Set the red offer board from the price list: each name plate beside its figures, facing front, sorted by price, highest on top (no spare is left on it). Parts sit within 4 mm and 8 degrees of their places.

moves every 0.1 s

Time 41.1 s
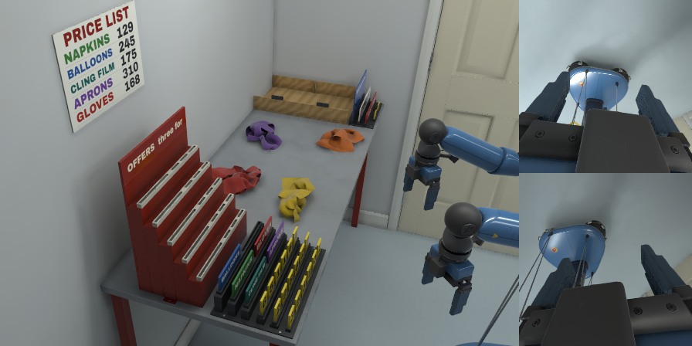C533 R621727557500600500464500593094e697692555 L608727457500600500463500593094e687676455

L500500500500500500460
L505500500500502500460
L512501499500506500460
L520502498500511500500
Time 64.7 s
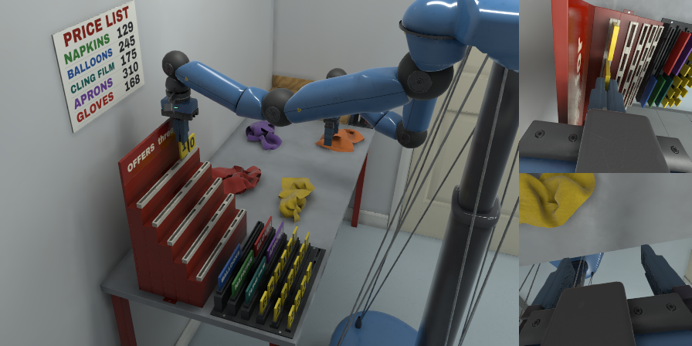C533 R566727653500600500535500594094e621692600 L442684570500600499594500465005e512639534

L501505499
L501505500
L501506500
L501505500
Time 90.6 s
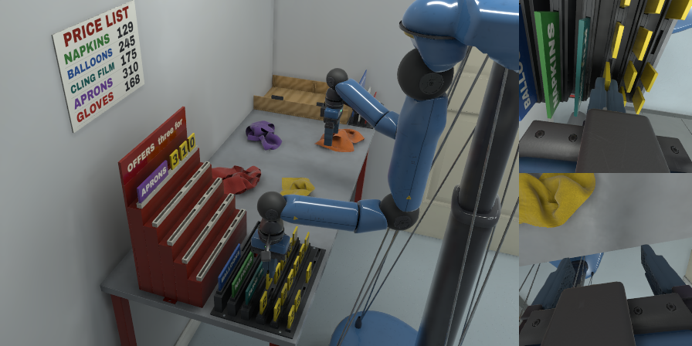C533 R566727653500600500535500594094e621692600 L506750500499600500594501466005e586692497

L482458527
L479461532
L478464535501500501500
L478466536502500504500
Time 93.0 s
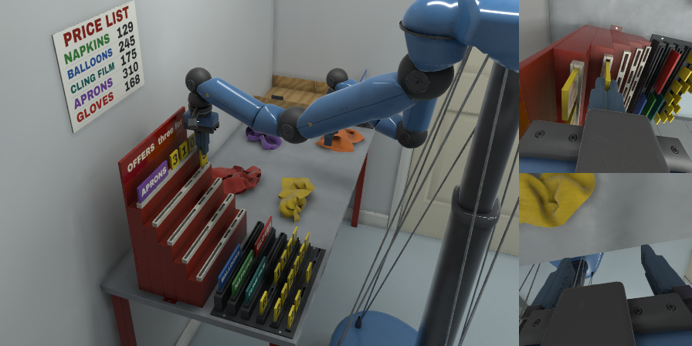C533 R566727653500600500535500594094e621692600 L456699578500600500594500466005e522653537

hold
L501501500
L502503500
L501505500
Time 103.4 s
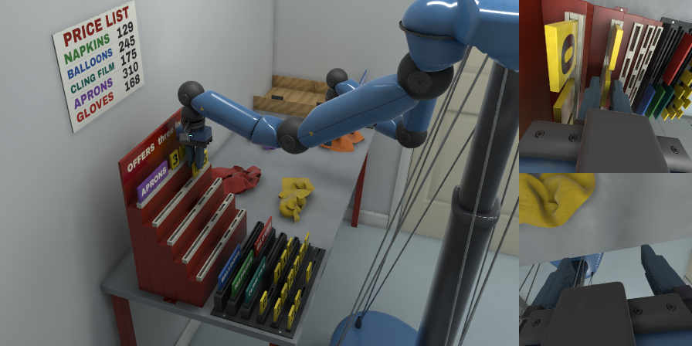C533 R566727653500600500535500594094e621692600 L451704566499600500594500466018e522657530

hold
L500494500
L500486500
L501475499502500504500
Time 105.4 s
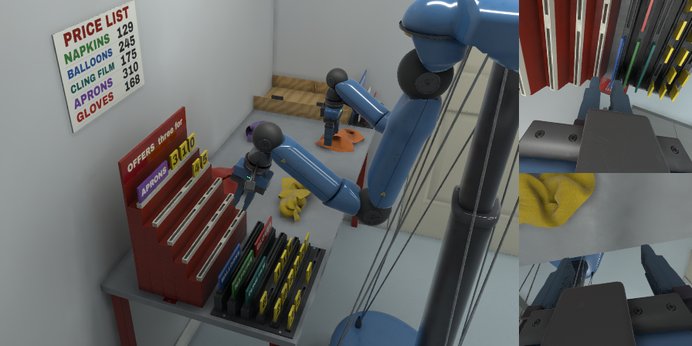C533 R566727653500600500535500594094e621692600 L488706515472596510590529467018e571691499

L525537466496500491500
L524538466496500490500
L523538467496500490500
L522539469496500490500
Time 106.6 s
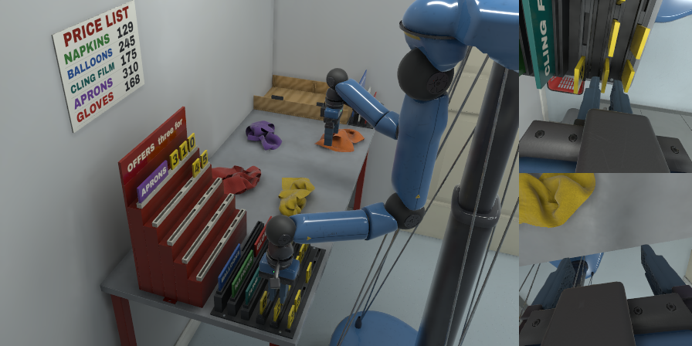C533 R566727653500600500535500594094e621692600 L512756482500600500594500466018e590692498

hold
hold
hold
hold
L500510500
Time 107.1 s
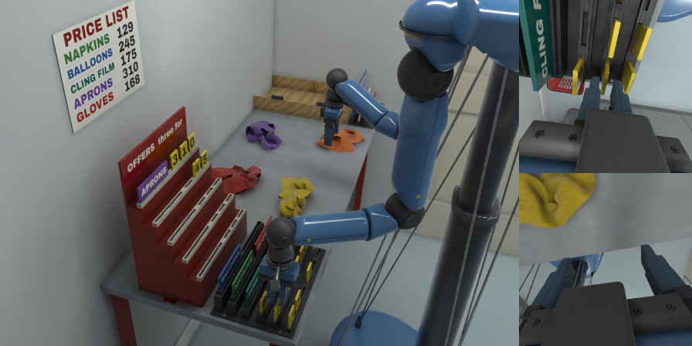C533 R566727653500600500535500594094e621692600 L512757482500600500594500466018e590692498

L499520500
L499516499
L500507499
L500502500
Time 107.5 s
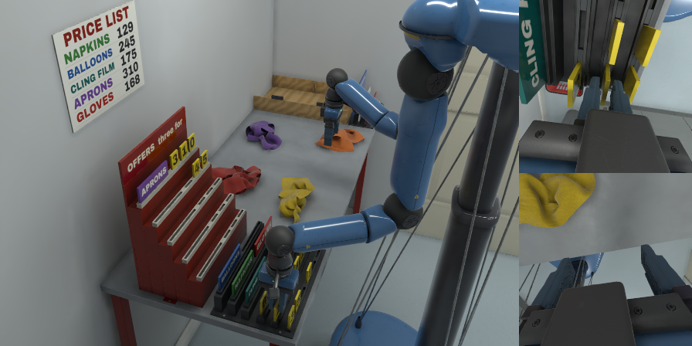C533 R566727653500600500535500594094e621692600 L512763481500600500594500466018e589692497

hold
hold
L500499500500500499482
hold
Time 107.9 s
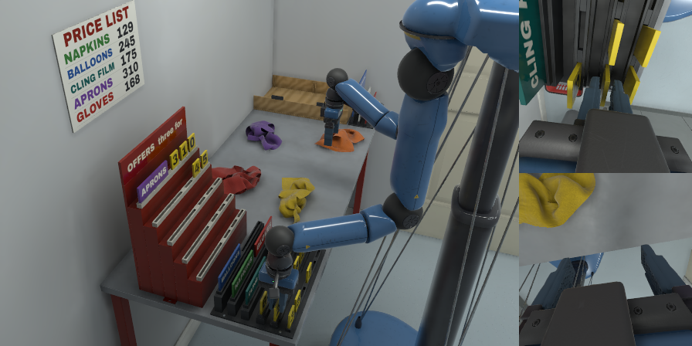C533 R566727653500600500535500594094e621692600 L512763481500600500594500466018e589692497

hold
hold
hold
hold
L500499500
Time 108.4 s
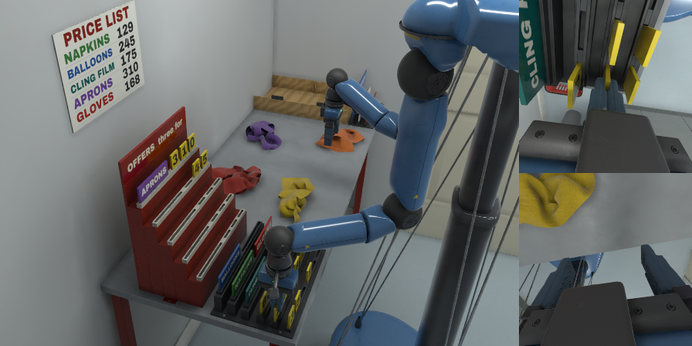C533 R566727653500600500535500594094e621692600 L512763481500600500594499466005e589692497

L500493500
L500485500
L498472502
L495461506
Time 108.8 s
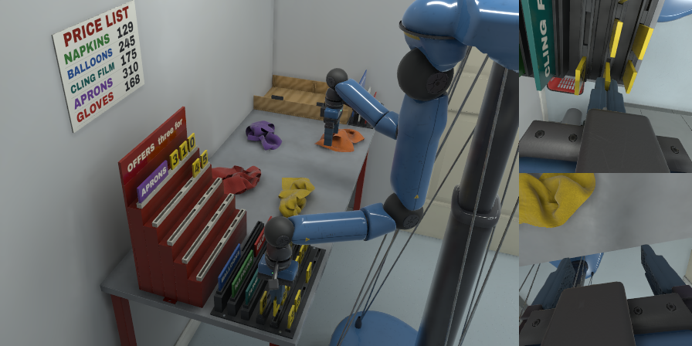C533 R566727653500600500535500594094e621692600 L511754482500600500594500466005e589692497

L490456512
L484455518
L480457522501500501500
L477460525502500503500
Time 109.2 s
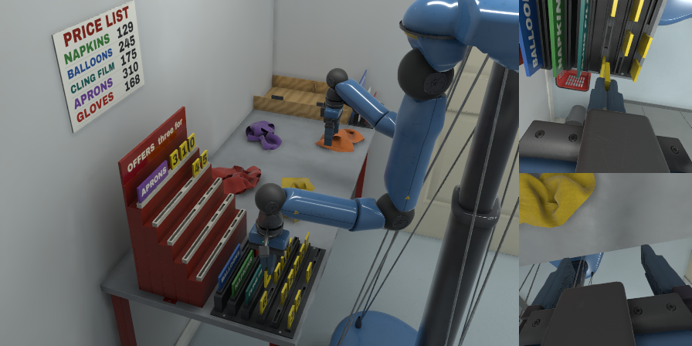C533 R566727653500600500535500594094e621692600 L504734490499600500594501466005e584692497

L475462528502500505500
L475464530503500508500
L474466532504500509500
L472468534504500508500
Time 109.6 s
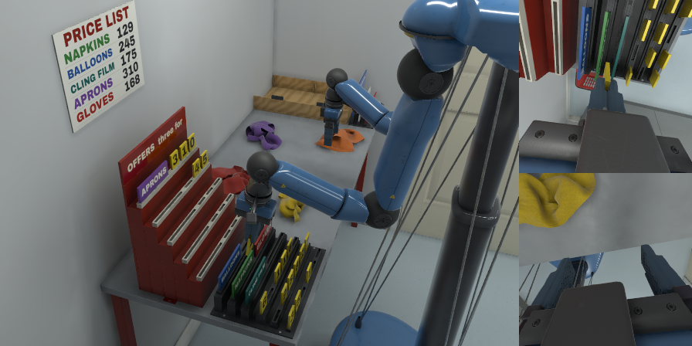C533 R566727653500600500535500594094e621692600 L492719504487599504593514466005e575691497

L470470535503500507500
L470472535503500507500
L469475535503500506500
L468477535502500505500
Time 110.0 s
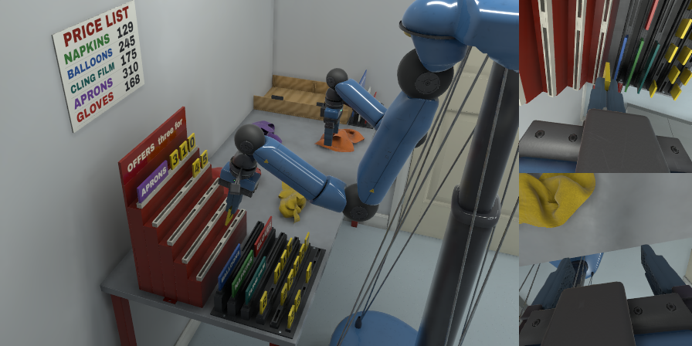C533 R566727653500600500535500594094e621692600 L480708518479597508592523467005e562689501

L468478535
L468479536
L468481536
L467484536500500498500
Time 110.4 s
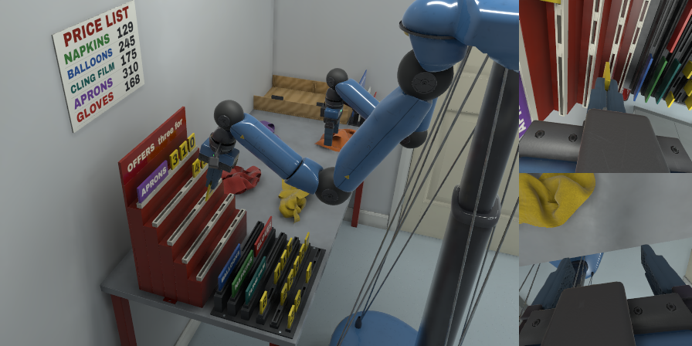C533 R566727653500600500535500594094e621692600 L464698536477597508591524467005e546682509

L467487535498500494500
L467491533496500490500
L469497530496500488500
L474503525496500489500
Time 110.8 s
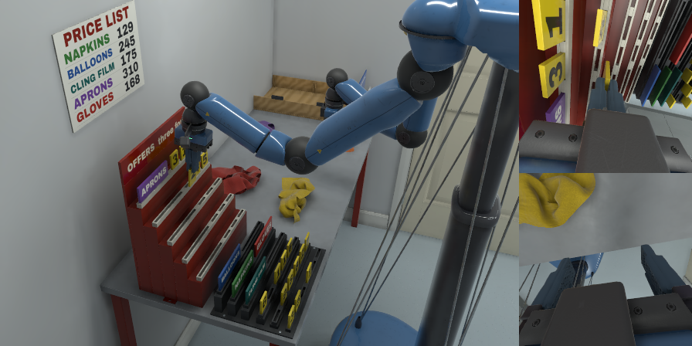C533 R566727653500600500535500594094e621692600 L450696550493600502594507466005e526666520

L484507516497500492500
L493508507498500495500
L498506501499500497500
hold
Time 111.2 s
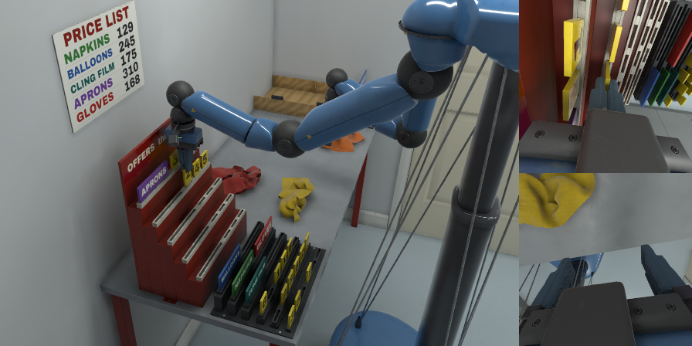C533 R566727653500600500535500594094e621692600 L446698553500600499594500466005e519656524

hold
hold
hold
L500502501
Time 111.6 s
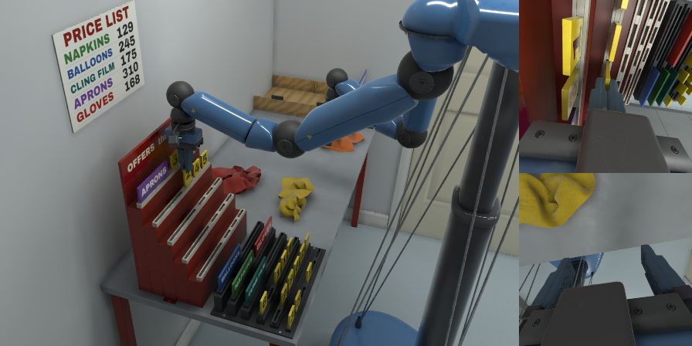C533 R566727653500600500535500594094e621692600 L446699553500600500594500466005e519656524

L501503502
L502504501
L501505500
L500505500
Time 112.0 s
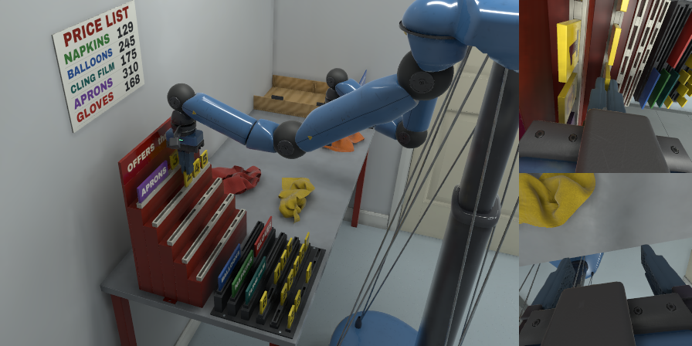C533 R566727653500600500535500594094e621692600 L447701553500600500594500466005e519657524

L500505500
L500505500
L500505500
L500505500
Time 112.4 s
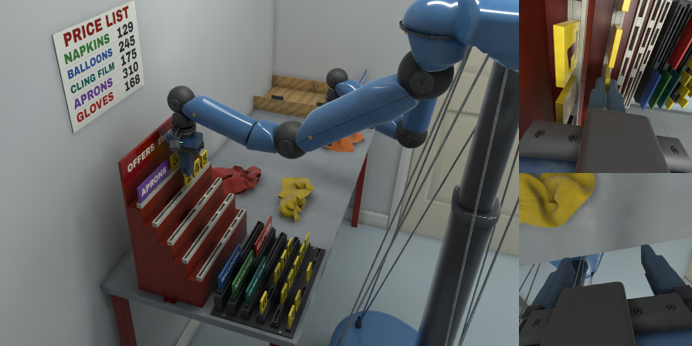C533 R566727653500600500535500594094e621692600 L447702553500600500594500466005e519657524

L500506500
hold
hold
hold
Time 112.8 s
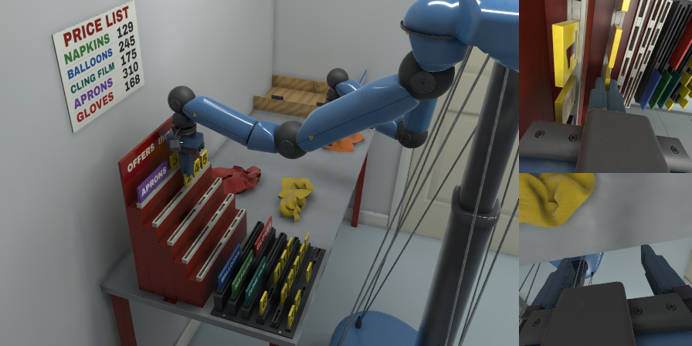C533 R566727653500600500535500594094e621692600 L447702553500600500594500466005e519657524

L500508501
L500511501
L500512501
hold
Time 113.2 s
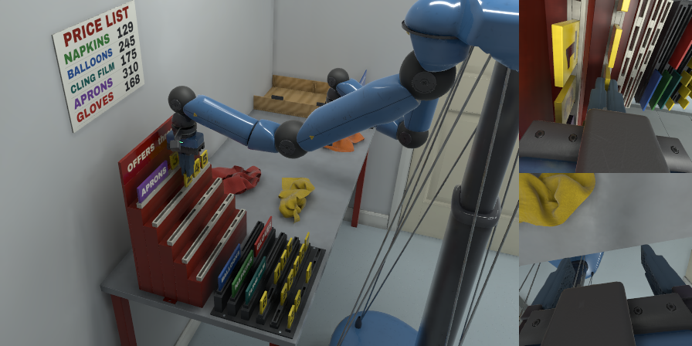C533 R566726652500600500535500594094e621692600 L447702553499600500594501466005e519657524

hold
L500513501
L500514501
L501517502
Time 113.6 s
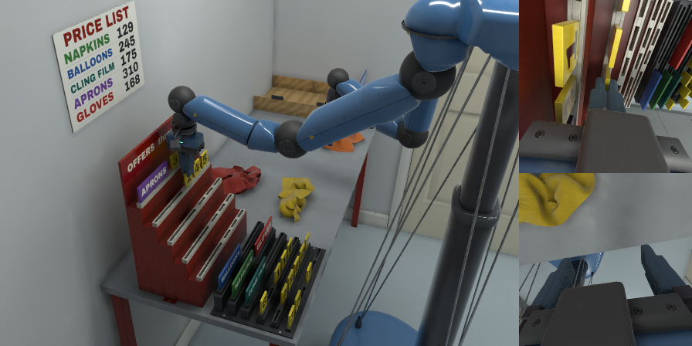C533 R566727652500600500535500594094e621692600 L447702553499600500594500466005e519656524

L501518502
hold
hold
L500519502
L501520502
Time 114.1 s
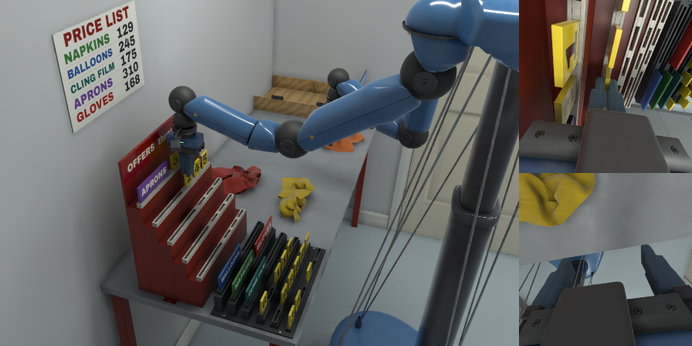C533 R567726652499600500535500594094e621692600 L447702553499600500594501466005e519656524

L501522502
L501524503
hold
L500519502
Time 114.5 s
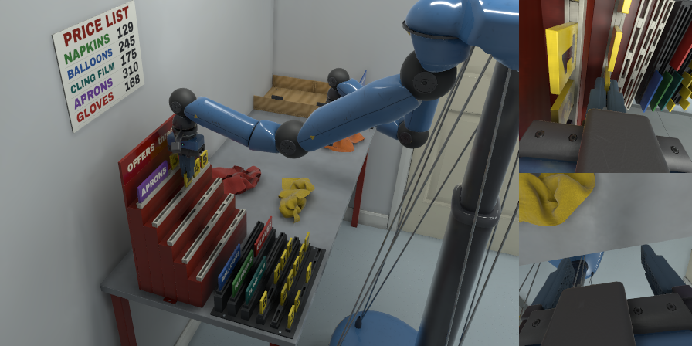C533 R567726652499600500535500594094e621692600 L447704554499600500594501466006e519657524

hold
hold
L496503501500500500500
hold
hold
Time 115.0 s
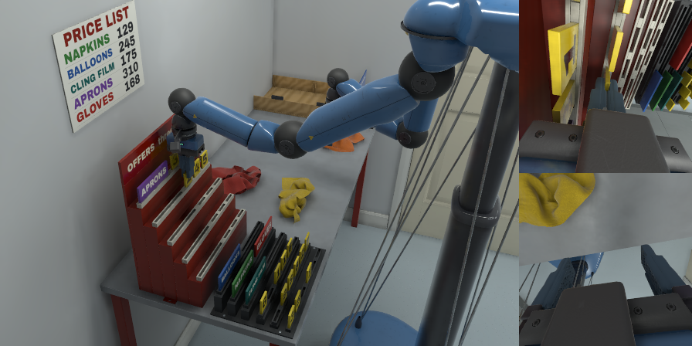C533 R566727653500600500535500594094e621692600 L446704554500600499594499466005e519657524

hold
hold
L499501500500500500500
hold
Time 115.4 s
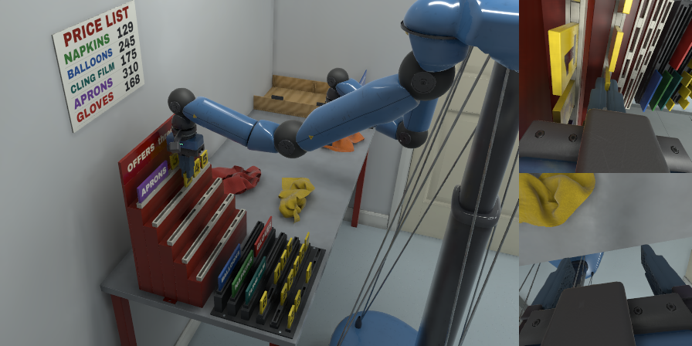C533 R566726653500600500535500594094e621692600 L446704554500600499594500466005e519657524

hold
hold
L500500500500500500500
hold
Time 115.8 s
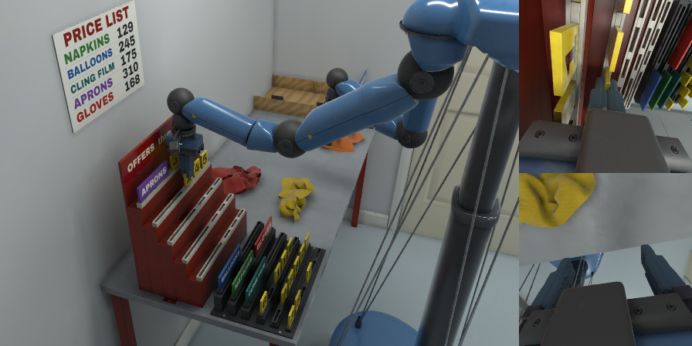C533 R566727653500600500535500594094e621692600 L446704554501600499594499466005e519656524

hold
hold
hold
L500500500500500500513
hold
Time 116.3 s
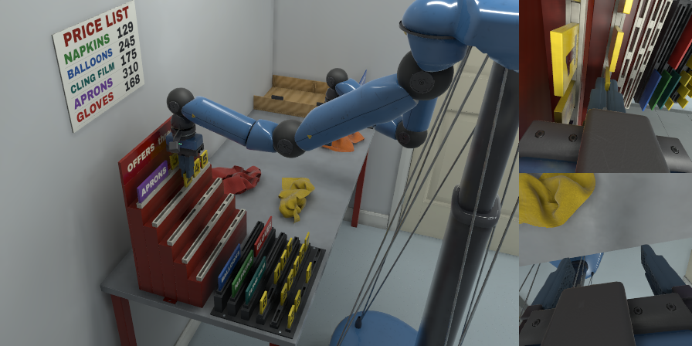C533 R566727653500600500535500594094e621692600 L446704554501600499594498466005e519656524

hold
hold
hold
hold
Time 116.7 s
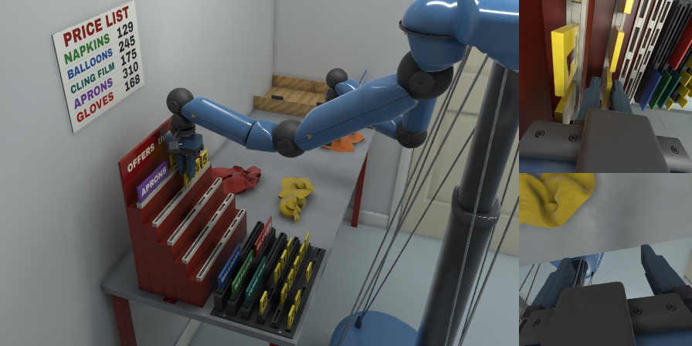C533 R566727653500600500535500594094e621692600 L446704554501600499594498466018e519656524

L501500500501500501500
L501502501
L501494500502499503500
L502478498503499507500
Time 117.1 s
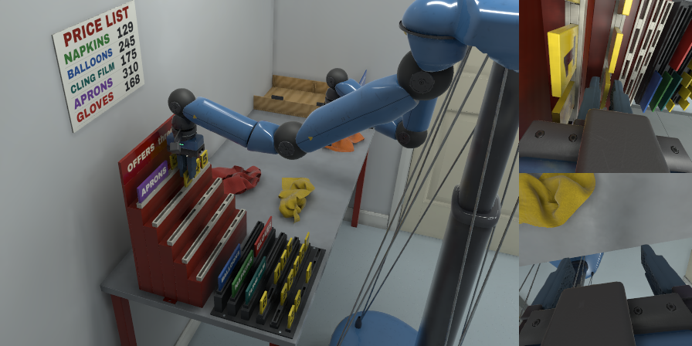C533 R566727653500600500535500594094e621692600 L447703554499600500594501466018e520658524

L505473493503500508500
L509483486502500506500
L513501478
L517520472
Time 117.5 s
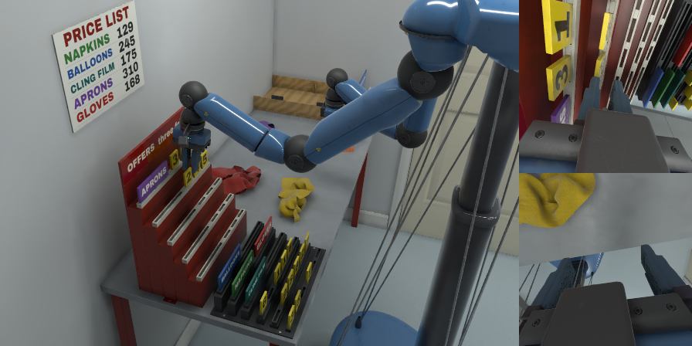C533 R566727653500600500535500594094e621692600 L450696548490599504594511467018e526666519

L518534468499500496500
L519540468497501493500
L519542469497501493500
L519543470498500494500
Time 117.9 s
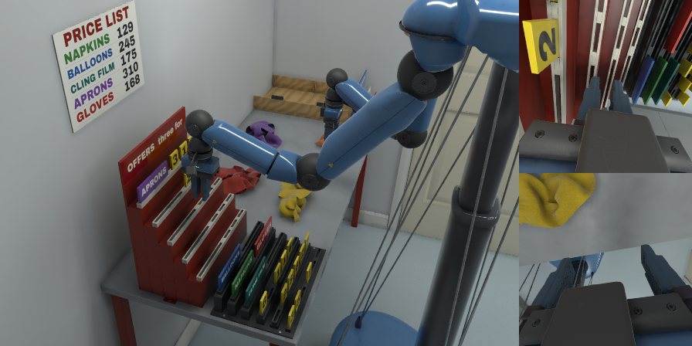C533 R566727653500600500535500594094e621692600 L458711536496600501594504466018e534674512

L519542470
L519541470499500499500
L519541469
L519540468
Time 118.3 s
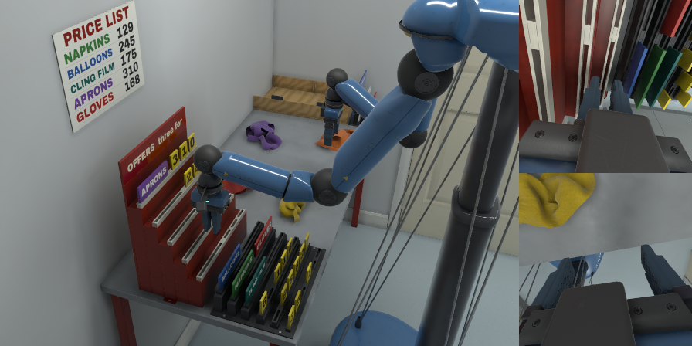C533 R566727653500600500535500594094e621692600 L466730522501600500594499466018e544682505

L519537468
L519534468
L517526473
L512516481
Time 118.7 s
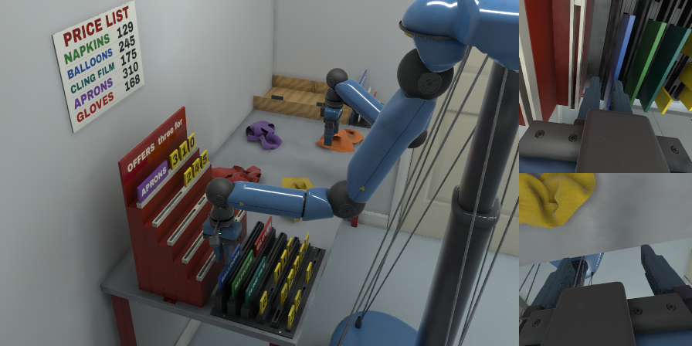C533 R566727653500600500535500594094e621692600 L475747507501600500594499466018e554686500

L506508489
L503508494
hold
hold
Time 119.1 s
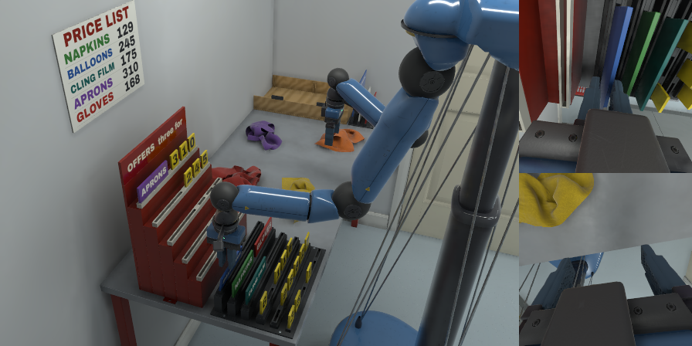C533 R566727653500600500535500594094e621692600 L477747506500600500594500466018e556687499

L500507497500500499500
hold
L500507496
L499511495
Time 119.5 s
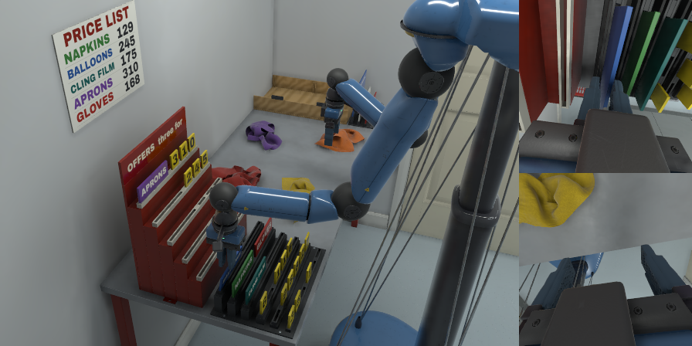C533 R566727653500600500535500594094e621692600 L477747505501600500594499466018e556687499

L497518492499500500500
L496522491
L497523491
L497523491499500500481
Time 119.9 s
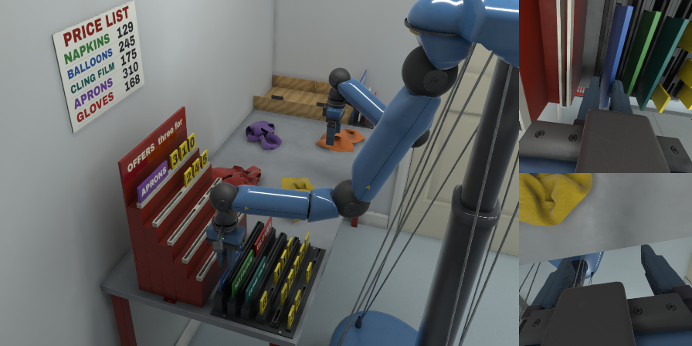C533 R568727654499600499535501594094e621692600 L477747505500600500594500466018e554686499

hold
hold
hold
hold
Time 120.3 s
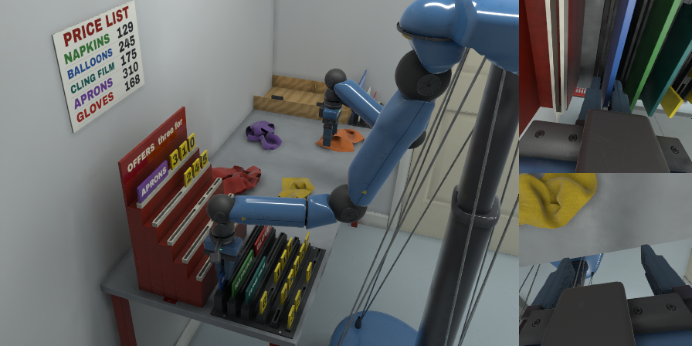C533 R564727652500600500534500594094e621692600 L475754502501600500594499466010e555687498

hold
hold
hold
L499498501
